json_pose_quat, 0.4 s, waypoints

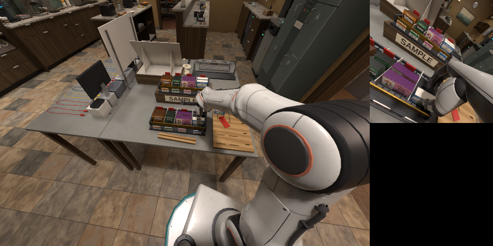R 560 333 103, -1 1 -100, 96 26 -1, 33, tips 22 39 177, 33 93 178, 9 94 178, -14 57 93, -31 56 84. Base. Camera 11 189 712, 58 26 -77, 41 -91 0
{"arm": {"position": [0.560, 0.333, 0.103], "rotation": [0.008, -0.607, -0.795, -0.001], "gripper": 0.033, "thumb": [0.022, 0.039, 0.177], "index": [0.033, 0.093, 0.178], "middle": [0.009, 0.094, 0.178], "ring": [-0.014, 0.057, 0.093], "little": [-0.031, 0.056, 0.084]}, "base": [0.000, 0.000, 0.000]}

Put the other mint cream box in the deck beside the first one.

{"arm": {"position": [0.571, 0.326, 0.127], "gripper": 0.044, "thumb": [0.022, 0.033, 0.177], "index": [0.033, 0.099, 0.178], "middle": [0.009, 0.100, 0.178], "ring": [-0.014, 0.058, 0.093], "little": [-0.030, 0.056, 0.084]}}
